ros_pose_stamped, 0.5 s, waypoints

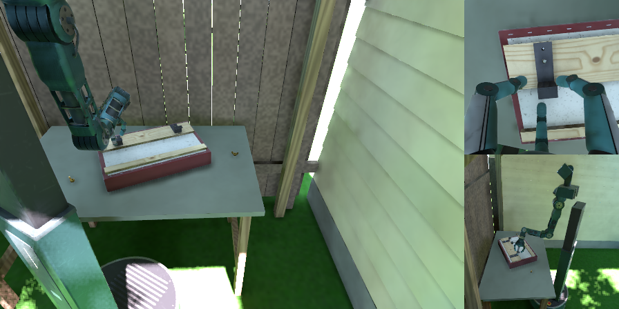R 362 240 136, 13 13 -98, 35 -93 -8, 58, tips 0 -37 153, 32 18 153, -33 19 153. Base. Camera -319 -678 819, 73 35 -59, 46 -89 5
pose: {position: {x: 0.3618, y: 0.2402, z: 0.1360}, orientation: {x: -0.980, y: -0.173, z: -0.078, w: 0.055}}
gripper: {position: 0.0578}
thumb: {thumb_x: 0.0000, thumb_y: -0.0370, thumb_z: 0.1525}
index: {index_x: 0.0320, index_y: 0.0185, index_z: 0.1526}
middle: {middle_x: -0.0326, middle_y: 0.0188, middle_z: 0.1526}
base: {forward: 0.0000, left: 0.0000, turn_left: 0.000}

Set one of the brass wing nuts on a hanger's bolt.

pose: {position: {x: 0.2634, y: 0.2682, z: 0.1330}, orientation: {x: -0.973, y: -0.205, z: -0.079, w: 0.072}}
gripper: {position: 0.0463}
thumb: {thumb_x: 0.0000, thumb_y: -0.0298, thumb_z: 0.1505}
index: {index_x: 0.0231, index_y: 0.0132, index_z: 0.1501}
middle: {middle_x: -0.0237, middle_y: 0.0135, middle_z: 0.1501}
